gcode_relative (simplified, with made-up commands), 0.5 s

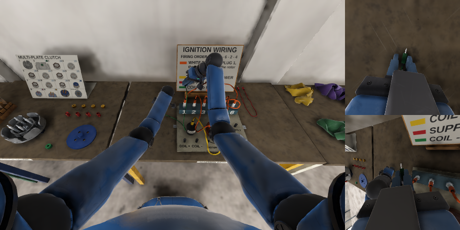R 731 -76 213, 33 49 -80, 26 -87 -42, 10. L 692 127 11, 15 44 -88, 95 -31 0, 23. Base. Head 0 52. Camera 105 0 710, 62 0 -79, 0 -100 0

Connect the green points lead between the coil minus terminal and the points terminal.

T1 G91 G1 X0.0 Y0.0 Z0.0 A0.0 B0.0 C0.0 S0.5
T2 G91 G1 X0.0 Y0.0 Z0.0 A0.1 B-0.1 C0.2 S0.3
